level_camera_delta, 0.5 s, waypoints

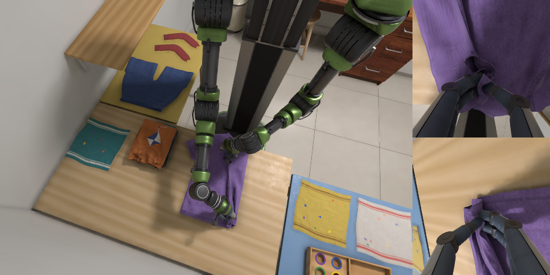R 115 1043 55, 31 90 -31, -88 40 28, 0, tips 0 -6 145, 12 5 148, -12 6 145. L 133 1031 361, 1 100 1, -92 1 38, 0, tips 0 10 145, 12 -3 147, -12 -4 147. Base. Camera 1081, 1 91 40, 100 -1 0

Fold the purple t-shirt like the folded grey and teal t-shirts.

R493504502498500496500t500523486i500480489m500485493 L500508501500503501500t500478489i500518490m500517491 B500500500
